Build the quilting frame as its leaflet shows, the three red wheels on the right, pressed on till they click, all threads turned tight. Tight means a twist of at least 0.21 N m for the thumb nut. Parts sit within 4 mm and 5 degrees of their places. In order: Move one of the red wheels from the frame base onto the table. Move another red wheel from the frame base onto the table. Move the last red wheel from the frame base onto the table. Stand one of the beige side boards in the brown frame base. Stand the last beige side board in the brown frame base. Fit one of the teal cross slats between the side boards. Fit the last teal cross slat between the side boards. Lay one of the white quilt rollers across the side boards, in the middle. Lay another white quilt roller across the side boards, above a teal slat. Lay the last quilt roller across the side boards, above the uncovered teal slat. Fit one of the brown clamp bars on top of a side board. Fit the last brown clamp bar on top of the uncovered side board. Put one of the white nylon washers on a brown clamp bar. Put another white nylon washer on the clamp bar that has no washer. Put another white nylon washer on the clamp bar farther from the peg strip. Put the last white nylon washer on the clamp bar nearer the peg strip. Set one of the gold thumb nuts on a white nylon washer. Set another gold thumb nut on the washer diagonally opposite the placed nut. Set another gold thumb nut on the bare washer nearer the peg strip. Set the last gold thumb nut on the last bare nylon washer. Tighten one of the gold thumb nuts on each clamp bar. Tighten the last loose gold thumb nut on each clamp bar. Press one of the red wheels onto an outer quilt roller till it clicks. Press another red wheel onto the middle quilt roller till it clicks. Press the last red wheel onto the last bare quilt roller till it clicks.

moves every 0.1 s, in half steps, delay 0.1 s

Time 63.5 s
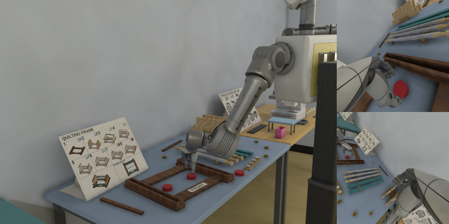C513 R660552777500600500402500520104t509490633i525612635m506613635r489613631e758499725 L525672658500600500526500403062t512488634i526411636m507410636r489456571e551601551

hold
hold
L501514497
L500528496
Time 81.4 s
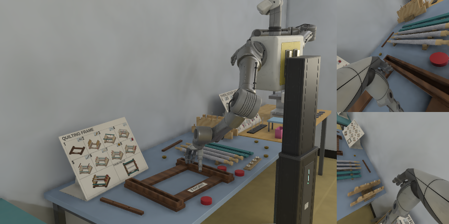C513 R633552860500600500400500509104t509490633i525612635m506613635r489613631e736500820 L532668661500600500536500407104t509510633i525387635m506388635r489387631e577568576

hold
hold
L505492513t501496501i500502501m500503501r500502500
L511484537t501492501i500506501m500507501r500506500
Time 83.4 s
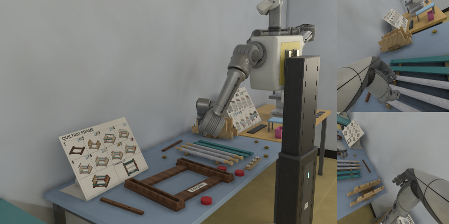C513 R633552860500600500400500509104t509490633i525612635m506613635r489613631e736499819 L552648740500600500497500400032t515473634i525425636m506426635r489424631e550603628

L526480604502518499500
L526480604502520499500
L528478603502520499500
L528478603502518499500e488496618
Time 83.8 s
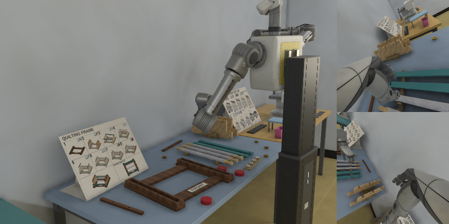C513 R633552861500600500400500509104t509490633i525612635m506613635r489613631e736499819 L558644765500600500481500402032t515473634i525425636m506426636r489424631e543605652

L526478604502518499500
L526480604502518499500
L526478604502518499500
L528478603502520499500
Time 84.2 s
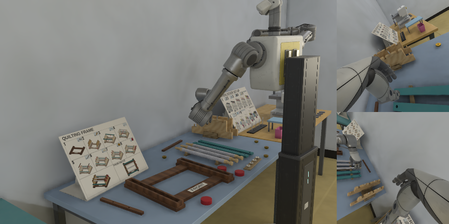C513 R633552861500600500400500509104t509490633i525612635m506613635r489613631e736499819 L564640788500600499468499405032t515474634i525425636m506426636r489424631e540603676

L528478603503520501500
L528480603503518501500
L528478603502518499500
L527478601502518499500
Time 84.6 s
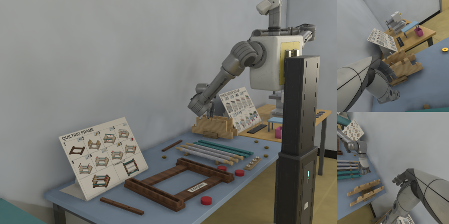C513 R633552861500600500400500509104t509490633i525612635m506613635r489613631e736499819 L569637810500600499455499411032t515474634i525425636m506426636r489424631e541595700

L527480601502518499500
L526484600504518500500
L523494586504514500500
L518506564503510501500
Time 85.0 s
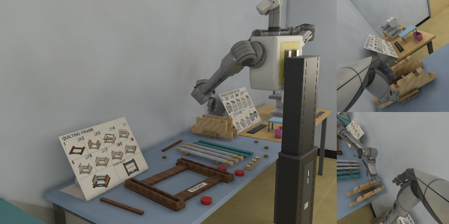C513 R633552861500600500400500509104t509490633i525612635m506613635r489613631e736499819 L575633832500600499443499418032t515474634i525425636m506426636r489424631e547582723

L510520535502506499500
L502528510
L497520497e507496506
L498506494
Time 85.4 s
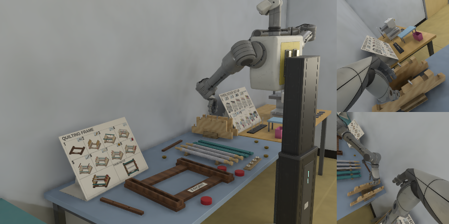C513 R633552861500600500400500509104t509490633i525612635m506613635r489613631e736499819 L577638839501600499440500420032t515474634i525425636m506426636r489424631e555576734

hold
hold
L500512496e503492507
L500528496e505488511
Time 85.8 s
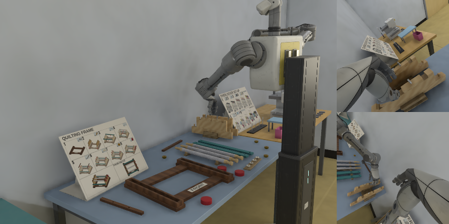C513 R633552860500600500400500509104t509490633i525612635m506613635r489613631e736499819 L577639839501600500440500420032t515474634i525425636m506426636r489424631e554576734

L498542496501500502500e509486516
L498548496e517488519
L498552496e526488520
L500550496e532488524
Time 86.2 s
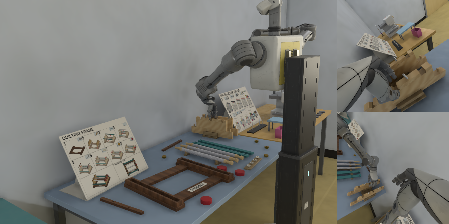C513 R633552860500600500400500509104t509490633i525612635m506613635r489613631e736499819 L576648839500600500440500420032t515474634i525425636m506426636r489424631e555574735

L500542496e533488523
L498532496e535486522
L500516496e526488515
hold
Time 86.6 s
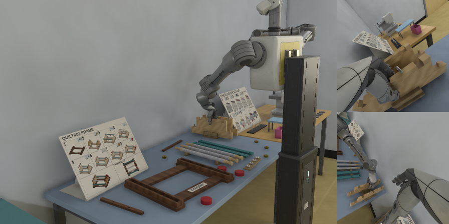C513 R633552861500600500400500509104t509490633i525612635m506613635r489613631e736499819 L576657839500600500440500420032t515474634i525425636m506426636r489424631e560572739

hold
L500496494
hold
hold
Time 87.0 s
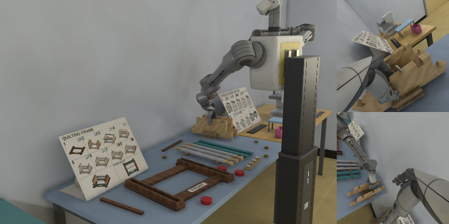C513 R633552860500600500400500509104t509490633i525612635m506613635r489613631e736499819 L576658839500600500440500420032t515474634i525425636m506426636r489424631e561572740

hold
hold
L501494493
L501492491
L501494491
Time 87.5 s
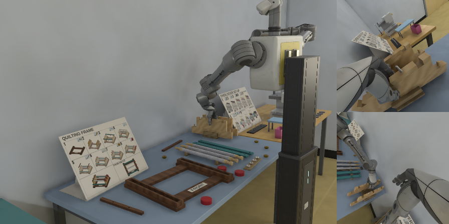C513 R633552861500600500400500509104t509490633i525612635m506613635r489613631e736499819 L576657839500600500440500420032t515474634i525425636m506426636r489424631e561572740

hold
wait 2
Lt500497500i500504500m500504500r500503500
Lt501495500i500506500m500506500r500505500
Li500506500r500505500
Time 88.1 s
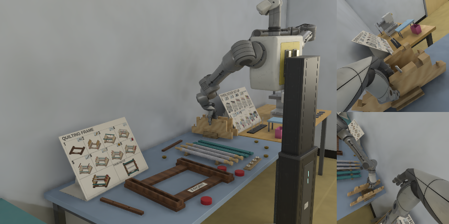C513 R633552861500600500400500509104t509490633i525612635m506613635r489613631e736499819 L576657839500600500440500420031t515473634i525426636m506427636r489425631e560572739

Lt501496500i500506499m500506499r500505500
Lt501497501i500506500m500506500r500505500
Lt501497500i500505500r500505500
Lt500500499i500505500m500505500r500505500
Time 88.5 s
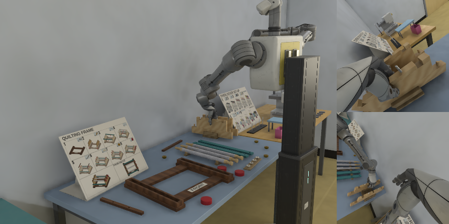C513 R633552860500600500400500509104t509490633i525612635m506613635r489613631e736499819 L576657839500600500440500420017t516468634i525434635m506435635r489432631e560572739

Lt501495499i500502499m500501499r500506500
Lt501488497i499505498m500502498r500506500
Lt502480495i499507497m500503498
L500488494t502479494i499509497m500505498r500505498
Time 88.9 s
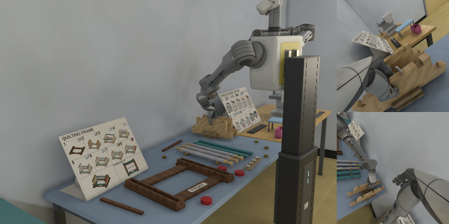C513 R633552861500600500400500509104t509490633i525612635m506613635r489613631e736499819 L576657839500600500440500420015t516467634i525437635m506436635r489437632e560572739

L500470494t502480494i499510497r500506498e475482497
L500450494t502481494i498510496e456472494
L498436490t502481494e448470489
L491434473t502481494
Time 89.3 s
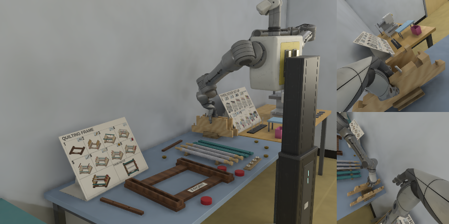C513 R633552861500600500400500509104t509490633i525612635m506613635r489613631e736499819 L576654839500600500440500420013t516466634i525437636m506437635r489437632e554570738

L480444446t502481494
L469458420t502481493
L462470403t502481493e415510416
L457478397499502498500t502481493r500506498
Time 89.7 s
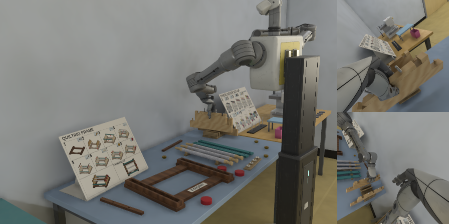C513 R633552861500600500400500509104t509490633i525612635m506613635r489613631e736499819 L573643832499600500440500420013t516466634i524437635m506437635r489438632e537567728

L456480395t501481494
L455484393500504500500t501481494
L456486395t501481494
L456488395t501481494
